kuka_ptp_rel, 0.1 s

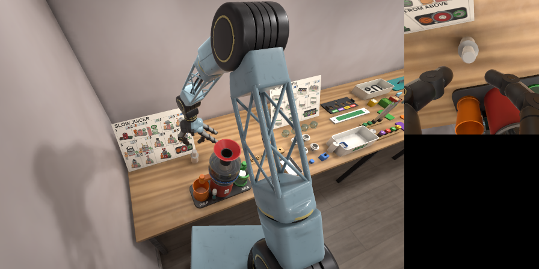R joints -18 40 8 107 -14 35 118, 645 243 191, 0 -5 -100, 12 -99 5, 43, tips 0 -38 175, 30 125 157, 0 28 177, -30 120 161. Torso joints 596. Base. Camera 18 203 984, 65 -1 -76, -1 -100 0

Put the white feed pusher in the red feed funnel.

PTP_REL {A1 -0.30, A2 0.68, A3 -0.30, A4 -0.06, A5 -0.07, A6 -0.66, A7 0.16}
GRIP(46.0)
SET_ring({ring_x 0.0, ring_y -1.7, ring_z 1.4})
